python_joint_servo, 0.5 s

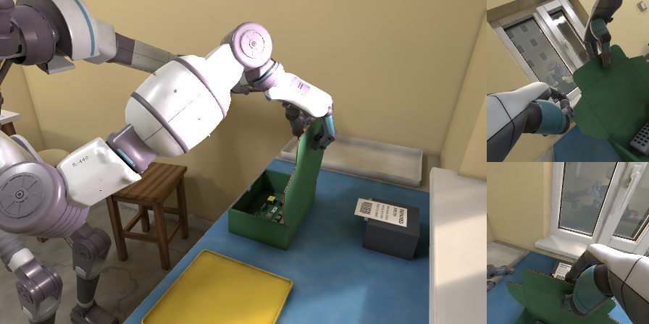R joints 93 6 -49 87 33 -85 63, 846 191 252, 0 37 -93, 100 0 0, 13, tips 21 41 154, 29 74 155, 6 76 155. L joints 53 65 -21 108 55 -32 14, 801 388 188, 51 -16 -84, -80 28 -54, 0, tips 45 -96 117, 40 -136 150, 7 -50 80. Torso joints 393. Base. Camera 1018 -507 554, -39 80 -46, 90 44 1
right.servo_j([1.629, 0.106, -0.858, 1.525, 0.576, -1.489, 1.098])
right.gripper.move(0.013)
right.move_thumb(0.021, 0.041, 0.154)
right.move_index(0.029, 0.074, 0.155)
right.move_middle(0.006, 0.076, 0.155)
left.servo_j([0.929, 1.128, -0.369, 1.893, 0.959, -0.558, 0.240])
left.gripper.move(0.000)
left.move_thumb(0.045, -0.096, 0.117)
left.move_index(0.040, -0.136, 0.150)
left.move_middle(0.007, -0.050, 0.080)
torso.move(0.393)
base.move(0.000, 0.000, 0.000)

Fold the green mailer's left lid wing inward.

right.servo_j([1.603, 0.112, -0.869, 1.507, 0.560, -1.447, 1.090])
right.gripper.move(0.000)
right.move_thumb(0.022, 0.045, 0.153)
right.move_index(0.030, 0.068, 0.155)
right.move_middle(0.006, 0.065, 0.154)
left.servo_j([0.941, 1.113, -0.379, 1.877, 0.959, -0.558, 0.227])
